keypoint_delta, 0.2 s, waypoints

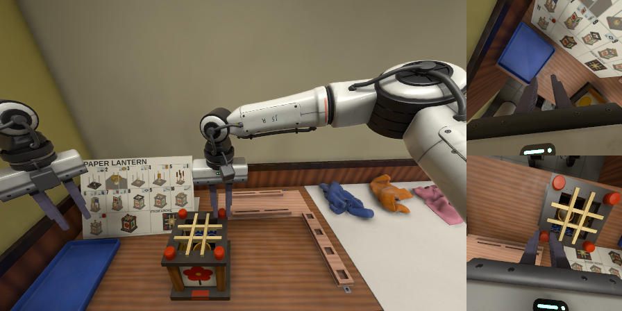R -33 379 338, 0 100 0, -99 0 -10, 23. L -396 348 287, 0 100 -1, 66 0 76, 32. Base. Camera 1374, 0 50 87, 100 0 0

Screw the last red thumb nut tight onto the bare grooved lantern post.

R500500500484500468516500533 L500500500497501497503501504 B500500500
